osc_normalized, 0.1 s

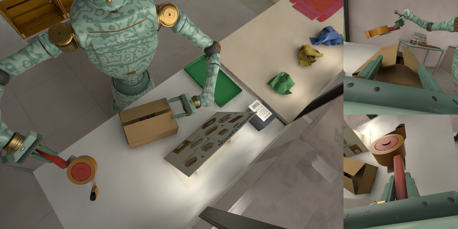R 565 -419 988, 44 49 -75, 47 -84 -27, 22. L 493 125 899, -1 -100 7, -100 1 -1, 82. Base. Camera 850 -48 1765, -35 18 -92, 35 93 5

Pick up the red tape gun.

[-0.054, 0.042, 0.086, 0.013, 0.112, 0.005, 0.99, 0.001, 0.005, -0.036, -0.035, -0.005, 0.000, -0.59, 0.000, 0.000, 0.000]
